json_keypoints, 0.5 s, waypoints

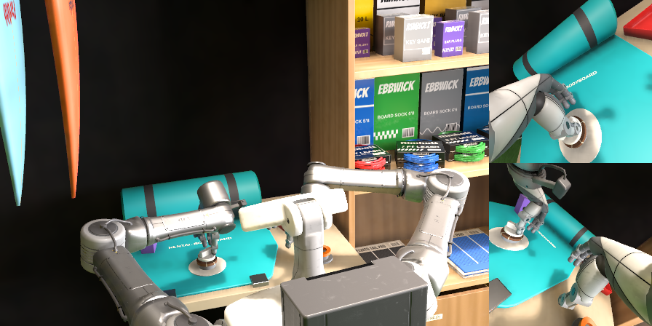R 628 -158 92, 30 6 -95, 94 17 31, 72, tips 11 7 134, 25 95 135, 6 95 135, -11 96 131. L 719 30 53, 0 0 -100, -99 -11 0, 41, tips 14 -22 134, 26 -78 136, 7 -78 135, -11 -44 71. Base. Camera -758 349 863, 90 -27 -34, -31 -95 -7
{"right": {"points": [591.8, -164.7, 206.0, 584.9, -165.3, 77.7, 671.1, -150.1, 106.0], "thumb": [11.4, 6.9, 133.8], "index": [24.7, 95.1, 135.3], "middle": [6.4, 95.2, 135.3], "ring": [-11.3, 95.9, 131.3]}, "left": {"points": [719.3, 29.5, 172.9, 689.1, 26.7, 52.9, 749.3, 33.4, 52.9], "thumb": [13.8, -21.6, 134.4], "index": [25.7, -78.4, 135.7], "middle": [6.9, -78.3, 135.4], "ring": [-10.6, -43.5, 71.3]}, "base": [0.0, 0.0, 0.000]}

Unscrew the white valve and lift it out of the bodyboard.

{"right": {"points": [591.6, -164.1, 206.3, 584.6, -164.8, 78.0, 671.1, -149.4, 106.4], "thumb": [11.2, 6.6, 133.8], "index": [24.6, 95.1, 135.2], "middle": [6.5, 94.5, 135.3], "ring": [-11.3, 95.7, 131.3]}, "left": {"points": [745.9, 67.6, 174.1, 716.3, 66.8, 54.1, 775.5, 69.4, 54.1], "thumb": [13.9, -23.2, 134.2], "index": [25.6, -77.7, 135.7], "ring": [-10.6, -43.6, 71.1]}, "base": [0.1, 0.1, 0.000]}
